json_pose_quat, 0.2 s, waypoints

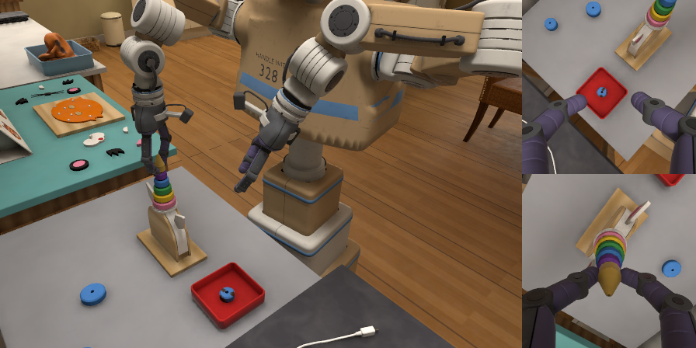R 438 -92 244, 0 0 -100, 89 46 0, 17, tips 0 -16 146, 0 17 146. L 420 138 306, 29 -41 -87, -81 -58 1, 43, tips 0 30 146, 0 -30 146. Base. Camera 858 548 704, -64 -54 -55, -65 76 1
{"right": {"position": [0.438, -0.092, 0.244], "rotation": [0.001, -0.522, -0.853, 0.002], "gripper": 0.017, "thumb": [0.000, -0.016, 0.146], "index": [0.000, 0.017, 0.146]}, "left": {"position": [0.420, 0.138, 0.306], "rotation": [0.120, 0.860, -0.440, 0.228], "gripper": 0.043, "thumb": [0.000, 0.030, 0.146], "index": [0.000, -0.030, 0.146]}, "base": [0.000, 0.000, 0.000]}

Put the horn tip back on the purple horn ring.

{"right": {"position": [0.437, -0.091, 0.244], "rotation": [0.001, -0.562, -0.827, 0.003], "gripper": 0.004, "thumb": [0.000, -0.017, 0.146], "index": [0.000, 0.018, 0.146]}, "left": {"index": [0.000, -0.031, 0.146]}}
